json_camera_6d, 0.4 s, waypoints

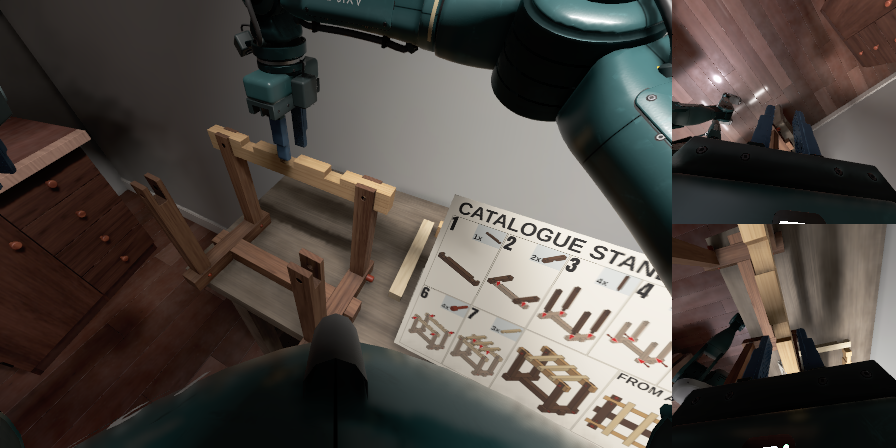R -73 -131 462, 0 68 74, 50 -64 58, 36. L -445 -67 360, -25 69 67, -25 -72 65, 26. Base. Head 0 48. Camera 1350, 0 -67 -74
{"right": {"position": [-0.073, -0.131, 0.462], "rotation": [-0.863, -0.372, 0.341, 0.504, -0.636, 0.584], "gripper": 0.036}, "left": {"position": [-0.445, -0.067, 0.360], "rotation": [-0.934, 0.008, -0.356, -0.252, -0.720, 0.646], "gripper": 0.026}, "base": [0.000, 0.000, 0.000], "head": [-0.001, 0.837]}

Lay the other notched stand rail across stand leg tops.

{"right": {"position": [-0.007, -0.160, 0.437], "rotation": [-0.855, -0.351, 0.383, 0.519, -0.614, 0.595], "gripper": 0.036}, "left": {"position": [-0.444, -0.067, 0.359], "rotation": [-0.934, 0.007, -0.357, -0.252, -0.720, 0.646], "gripper": 0.026}, "base": [0.000, 0.000, 0.000], "head": [-0.003, 0.835]}
